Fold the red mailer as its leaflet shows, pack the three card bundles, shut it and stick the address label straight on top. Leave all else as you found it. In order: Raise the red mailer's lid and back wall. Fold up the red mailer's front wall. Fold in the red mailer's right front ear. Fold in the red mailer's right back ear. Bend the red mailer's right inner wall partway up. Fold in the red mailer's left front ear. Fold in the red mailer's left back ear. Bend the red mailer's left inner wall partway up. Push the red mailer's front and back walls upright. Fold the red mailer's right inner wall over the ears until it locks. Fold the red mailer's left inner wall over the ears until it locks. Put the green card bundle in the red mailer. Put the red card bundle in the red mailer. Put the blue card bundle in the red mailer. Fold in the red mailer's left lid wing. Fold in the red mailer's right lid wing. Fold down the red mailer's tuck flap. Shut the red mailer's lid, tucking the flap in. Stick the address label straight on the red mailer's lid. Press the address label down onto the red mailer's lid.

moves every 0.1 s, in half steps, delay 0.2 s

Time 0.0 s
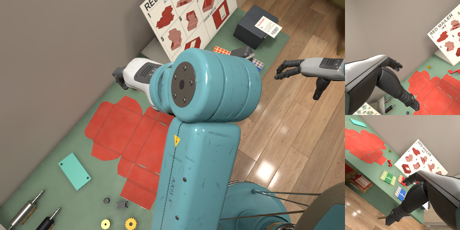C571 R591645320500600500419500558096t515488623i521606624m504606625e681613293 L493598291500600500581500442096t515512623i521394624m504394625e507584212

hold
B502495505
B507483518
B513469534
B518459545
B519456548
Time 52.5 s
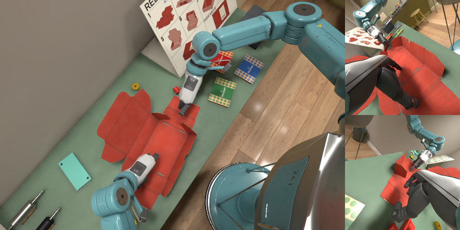C571 R516687321496600493453492412030t516516607i516578607m506544574e594635365 L483689265500600501452501412066t516509622i515400625m506456574e496648181

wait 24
Li500511502
hold
hold
hold
hold
hold
hold
hold
R499514496
R500526494
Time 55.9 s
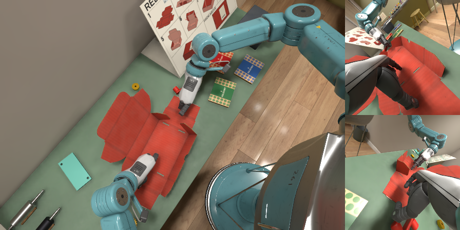C571 R516689322497600494453493412030t516516607i516578607m506544574e594636364 L483689265500600501452501412066t516509622i515400625m506456574e496648181

R498526493
R497516497
R494508494
R492504491
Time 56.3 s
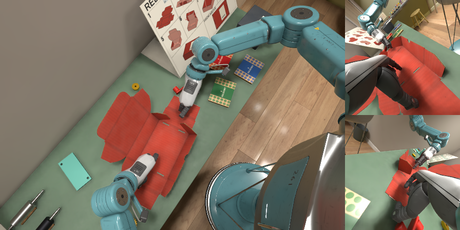C571 R516692321497600493453493412030t516516607i516578607m506544574e594638364 L483689265500600501452501412066t516509622i515400625m506456574e496648181

R493502489
R494502492
Rt500501500
hold
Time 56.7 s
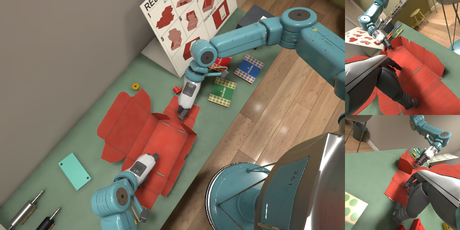C571 R515693320497600494453493412030t516515607i516578607m506544574e593638363 L483689265499600501452501412066t516509622i515400625m506456574e496648181

hold
Rt499502499
hold
R497500495t499503499
R495494494
R496488492
R494480492
R493474487t500503498e492484504
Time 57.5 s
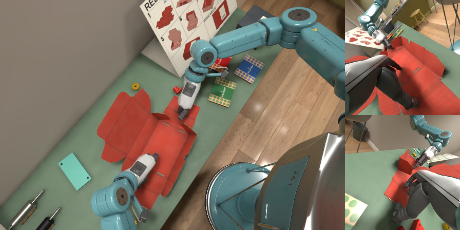C571 R515693319497600494453493412031t516515607i516578607m506544574e593638363 L483689265500600501452501412066t516509622i515400625m506456574e496648181

R491468482 Li500510502
R486468477t500504498
R484472470
R482476465
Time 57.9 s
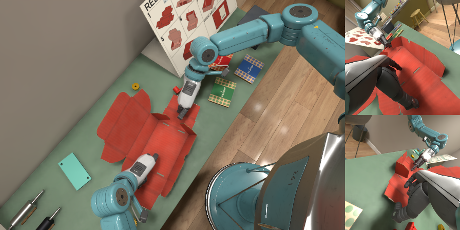C571 R515687318497600494453493412030t516515607i516578607m506544574e592635364 L482689265500600501452501412066t516509622i515400625m506456574e496648181

R482482463
R485484474497502501500
R497476501492506506500t500499500
R509468530484508510500
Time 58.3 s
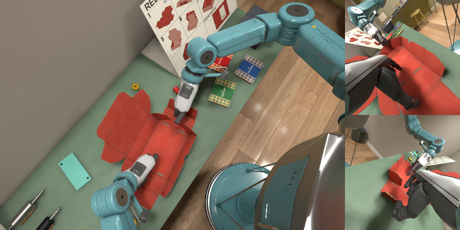C571 R512681312497600494453493412027t516519606i516578607m506544574e588634363 L482689265500600501452501412066t516509622i515400625m506456574e496648181

R520472550477508512500t500498500
R520480550480508510500t500498500
R511492531489504507500
Rt500499500
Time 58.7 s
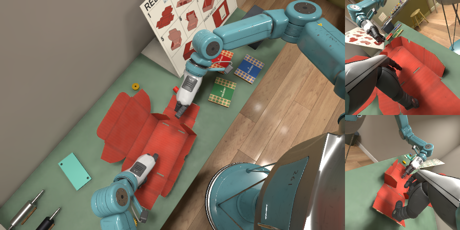C571 R513676316490598484450481416028t516518606i516578607m506544574e595634365 L482689265500600501452501412066t516509622i515400625m506456574e496648181

hold
R497502501t500499500
hold
hold
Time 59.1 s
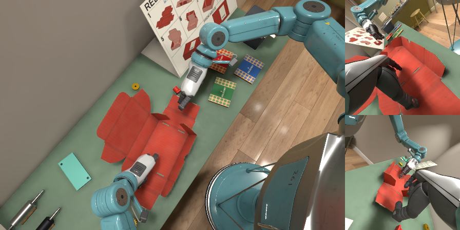C571 R515674319487597480449476418029t516517607i516578607m506544574e600634366 L482689265500600501452501412066t516509622i515400625m506456574e496648181

Li501510502
hold
hold
hold
hold
Li500510502
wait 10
Ri500500501
Rt501498505i499504507
Rt503491513i499513515
Rt500481516i499522515
Rt498475511i501519509
Rt498480504
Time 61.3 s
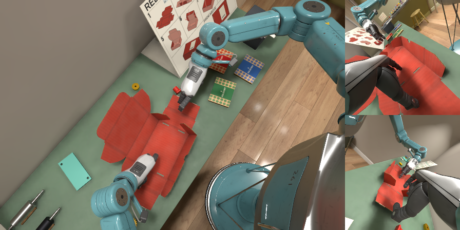C571 R515674319487597480449476417039t518511616i515587619m506544574e600634366 L482689265500600501452501412066t516509622i516400625m506456574e496648181

Rt500490500i501504500
Rt500497500i500504500
Rt500499500
Rt499499500
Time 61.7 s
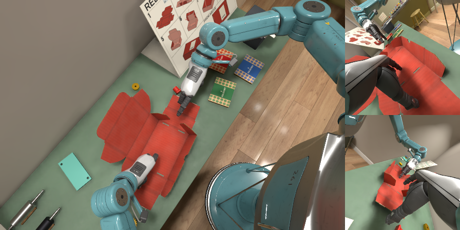C571 R515674319487597480449476417069t516489623i516603624m506544574e600634366 L482689265500600501452501412066t516509622i516400625m506456574e496648181

hold
R497506501498500499500t500507501i500490502
R500522506492500504500t500511501i500485502
R503540509487500508500t500512501i500483501
R503550505484498510500t500513500i500488500
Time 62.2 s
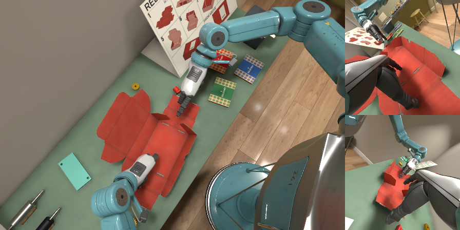C571 R515675320487597479449475418069t515489623i515604624m506544574e600634366 L482689265500600501452501412066t516509622i516400625m506456574e496648181

R499548502485498508500t500507500i500495500
R498532499490498505500t500506500i500497500e502516494
Rt500504500i500496500
Rt500509500i500490500m500500498
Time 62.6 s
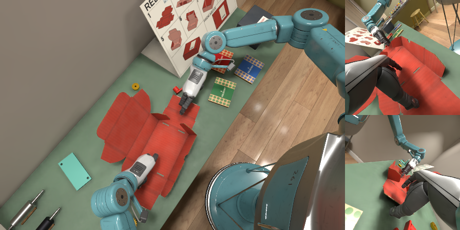C571 R515684320481593468452463421045t516505624i516586625m506544574e603640365 L482689265500600501452501412066t516509622i516400625m506456574e496648181

Rt500503500i500498500m501500500 Li500510502
Rt499500500i500503500m500500501
R497500497t500497500m500500501
R490500484t500498500
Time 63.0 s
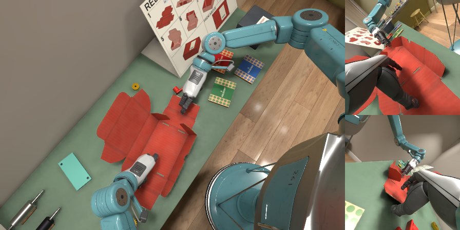C571 R515685320480593468452462421036t516511624i516581625m507544573e603640365 L482689265500600501452501412066t516509622i515400625m506456574e496648181

R482496469
R479472462496500501500
R477452459492500504500
R478452457
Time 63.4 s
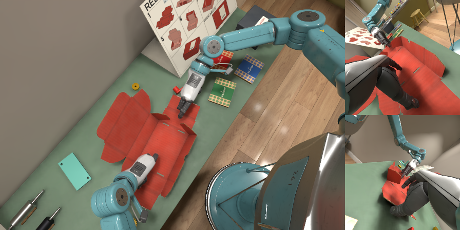C571 R513684316480592468452462421041t515508624i516585625m506544574e601641364 L482689265500600501452501412066t516509622i515400625m506456574e496648181

R478466457495500503500
R478474457498500499500t500501500
R476476457503500499500
R475478454505500497500e460482494
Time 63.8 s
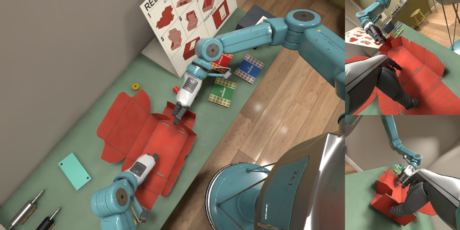C571 R509674307478591464453458422042t515507624i516585625m506544574e597640364 L482689265500600501452501412066t516509622i515400625m506456574e496648181

R475484454508500496500t500502500
R475492454510500495500t500503500
R477494459511500493500
R490476484511498493500
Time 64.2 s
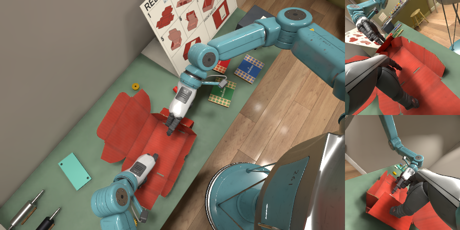C571 R504670297481593469452463420042t515507624i516585625m506544574e589637362 L482689265500600501452501412066t516509622i515400625m506456574e496648181

R501458509509502492500
R502456520511528491500
R498470520512552489500t500501500
R495490509509556490500t500499500
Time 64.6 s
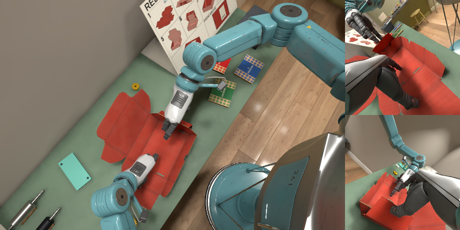C571 R503664295485596476448472419041t515508624i516585625m506544574e582632361 L482689265500600501452501412066t516509622i515400625m506456574e496648181

R494508500504554489500t500499500
R492518493502560486500
R492522493503570484500
R490522493504576487500
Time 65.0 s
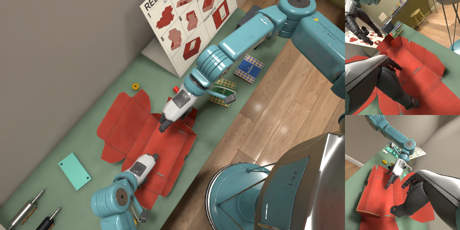C571 R503662297486598488418482445041t515508624i516585625m506544574e584625363 L482689265500600501452501412066t516509622i515400625m506456574e496648181

R488522492504576487500e443508467
R489520494504572487500e437504461
R489518494504566487500e438506457 L500524494
R493518496502550488500e451508462 L500506494
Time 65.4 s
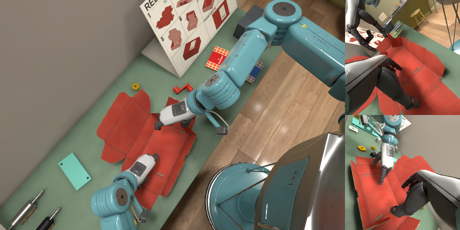C571 R501667296493600497400493494041t515508624i516585625m506544574e575627358 L482689265500600501452501412066t516509622i515400625m506456574e496648181

R494512498501534492500 L500490494
R498506499501518496500 L499488496t501500501
L498492499t497503501i500502500
Lt496504501i500489498
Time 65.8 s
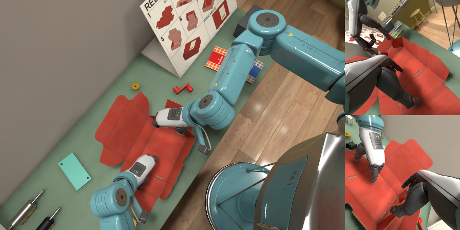C571 R500670295500600499404500527041t515508624i516585625m506544574e565628351 L482688264500600500452500412060t519507623i515408627m506456574e496648180

Lt497503500i500486497
Lt498502499i500488497
hold
Lt500501500i500497499
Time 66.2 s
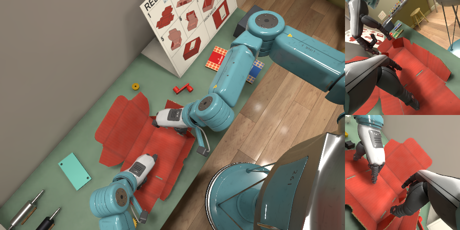C571 R500670295500600500404500528041t515508624i516585625m506544574e564628350 L482688264499600499453499412068t516511623i515400626m506456574e496647180

R503502499
hold
hold
hold
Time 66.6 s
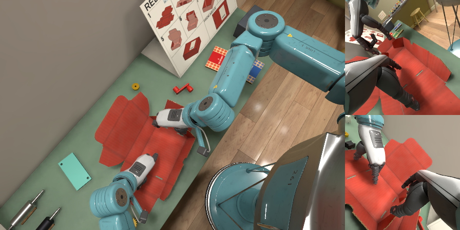C571 R501670295500600500404500528041t515508624i516585625m506544574e564628350 L482688264499600499453499412072t515512623i515395624m506456574e496647180

R497514497 L500486500t500492501i500503501
R494526492 L500470500t500486502i500509502
R493534487 L500460500t500485500i500512501
R495534490 L500458500t500487495i500512500
R498536493 L503458497503500499500t500489489i500510494
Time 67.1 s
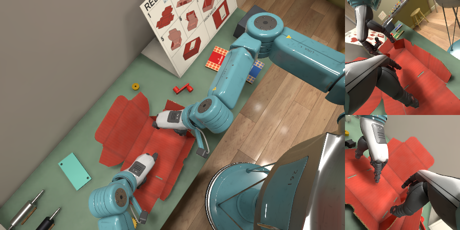C571 R500672294500600500404500528041t515508624i516585625m506544574e564630349 L482684264499600499453499412063t516506624i515398625m506456574e495646180

R499536497 L508460494505500497500t500488484i500512486
R499538497 L516466488510498495500t500493489i500511485
R498536499 L524476483515496492500t499496498i500505498m500500499
R500534500e504510499 L531488476518494491500t500499497i500499498m500500501
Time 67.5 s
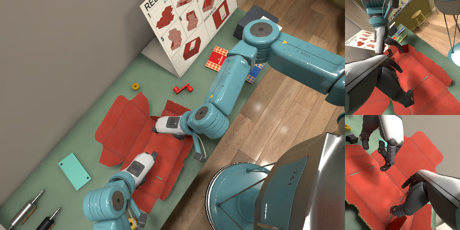C571 R499680292500600500404500528041t515508624i516585625m506544574e563634348 L483676264500600501453501412038t516489615i515415620m506456574e494643179

R500534500 L534498473520494490500t500500499i500500499m500500501
R499532502 L536502474523494488500t500494498i501508495m500500498
R500532500 L536504474524496489500t501488498i502514495
R502522501 L534506473522496490500t500500499i500500498m500501500
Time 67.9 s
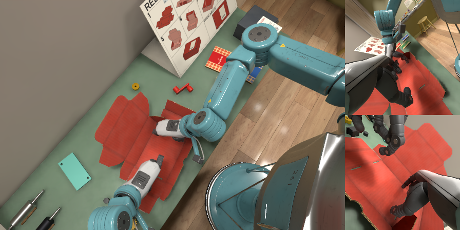C571 R499686292500600500404500528041t515508624i516585625m506544574e564637347 L488672261505599512456513411031t516485610i515420614m506456574e497646169

Ri500501500 L533508475523494488500t501497497i501501496m500501500
Ri500501500 L533508475523494488500t500507499i499492499m500500502e538512441
R504522501i500502500 L533506475523496488500
Rt502502501 L531506476520496490500
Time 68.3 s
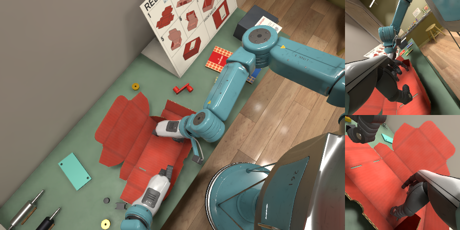C571 R499689292499600499404499528042t514507624i515584625m506544574e565638347 L497673255512594531462533414023t516480608i516426609m506457573e505651156

L525506481518496491500
L514504488510498495500
hold
Ri500502501
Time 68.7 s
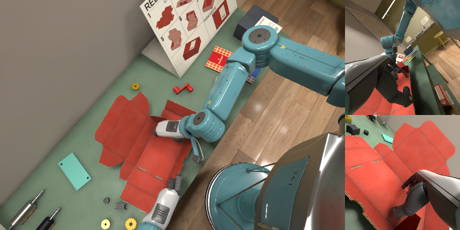C571 R499689292499600499404500528042t514507624i515585625m506544574e564638347 L504673250517588545468548419030t516484607i516422608m506457574e513653145

hold
Rt503502501
Rt503502500i501503500
Rt502503500i501498500
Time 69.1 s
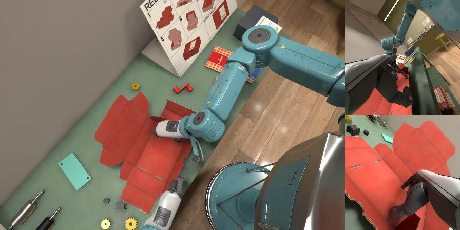C571 R499689292499600499404499527041t514508625i515585626m506544574e564638347 L505674250518587546468550419030t516484607i516422608m506456574e514653145

Rt501510499i501490499m500500497 L497502501
Rt502518499i502482498
Rt501516499i501485499m500500497
Rt502512500i501492500m500500497
Rt501505500i499503501m500500497
R505524512t501500501i500507501m500500497 L498502506
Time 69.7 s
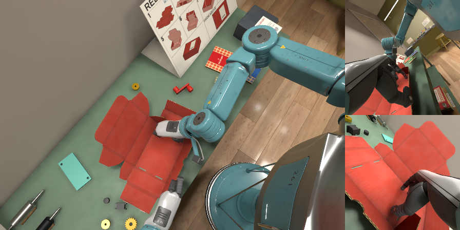C571 R499689292499600499404500527032t514512624i516574625m506544571e564638347 L505674250518587546468550419030t516484607i516422608m506456574e514653145

R512524527t501499501i500509501m500500497 L502502513
R516524536t500497500 L505500518
R516524535i499507500m500500501 L508500521
Rt497496500i499504500 L505500518
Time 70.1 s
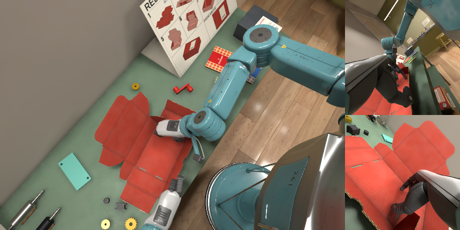C571 R500689293499600499404499527030t518514624i516576625m506544568e566638348 L505674251518587546468550419030t516484607i516422608m506456574e513654145

R503524503m500500503 L501500509
R501524496m500500503
R501524496t499497500
Rt499497500i500503500m500500502
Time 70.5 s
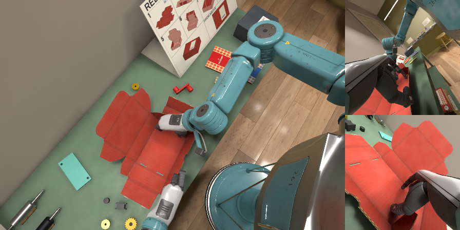C571 R501689297499600499404499528035t517512624i515582625m506544569e568638350 L507674254518587546468550419030t516484607i516422608m506456574e512655148

hold
Ri501503500m500500501
Rm500500501 L495514503
L489534503
